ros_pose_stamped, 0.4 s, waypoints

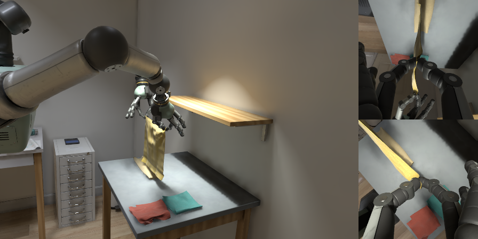R 621 -68 285, 32 46 -82, 82 -57 0, 0, tips 0 -4 143, 23 78 145, 0 7 148, -23 78 145. L 606 159 289, 3 -37 -93, 100 6 0, 0, tips 0 5 145, 23 -87 141, 0 -6 148, -23 -78 145. Base. Camera 227 -1034 560, 42 88 -22, 91 -41 7
right_pose: {position: {x: 0.6213, y: -0.0676, z: 0.2845}, orientation: {x: -0.845, y: -0.445, z: -0.263, w: 0.137}}
right_gripper: {position: 0.0000}
right_thumb: {thumb_x: 0.0000, thumb_y: -0.0043, thumb_z: 0.1433}
right_index: {index_x: 0.0230, index_y: 0.0779, index_z: 0.1450}
right_middle: {middle_x: 0.0000, middle_y: 0.0070, middle_z: 0.1475}
right_ring: {ring_x: -0.0230, ring_y: 0.0779, ring_z: 0.1450}
left_pose: {position: {x: 0.6063, y: 0.1595, z: 0.2889}, orientation: {x: 0.675, y: 0.713, z: -0.128, w: 0.139}}
left_gripper: {position: 0.0000}
left_thumb: {thumb_x: 0.0000, thumb_y: 0.0055, thumb_z: 0.1447}
left_index: {index_x: 0.0230, index_y: -0.0870, index_z: 0.1412}
left_middle: {middle_x: 0.0000, middle_y: -0.0057, middle_z: 0.1482}
left_ring: {ring_x: -0.0230, ring_y: -0.0780, ring_z: 0.1448}
base: {forward: 0.0000, left: 0.0000, turn_left: 0.000}

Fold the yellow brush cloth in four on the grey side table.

right_pose: {position: {x: 0.6056, y: -0.0669, z: 0.2578}, orientation: {x: -0.842, y: -0.449, z: -0.266, w: 0.137}}
right_thumb: {thumb_x: 0.0000, thumb_y: 0.0177, thumb_z: 0.1297}
right_index: {index_x: 0.0230, index_y: 0.0787, index_z: 0.1452}
right_middle: {middle_x: 0.0000, middle_y: -0.0308, middle_z: 0.1205}
right_ring: {ring_x: -0.0230, ring_y: 0.0786, ring_z: 0.1452}
left_pose: {position: {x: 0.5906, y: 0.1597, z: 0.2685}, orientation: {x: 0.675, y: 0.713, z: -0.128, w: 0.139}}
left_thumb: {thumb_x: 0.0000, thumb_y: -0.0203, thumb_z: 0.1292}
left_index: {index_x: 0.0230, index_y: -0.0872, index_z: 0.1411}
left_middle: {middle_x: 0.0000, middle_y: 0.0355, middle_z: 0.1184}
left_ring: {ring_x: -0.0230, ring_y: -0.0783, ring_z: 0.1447}
base: {forward: -0.0001, left: 0.0001, turn_left: 0.000}
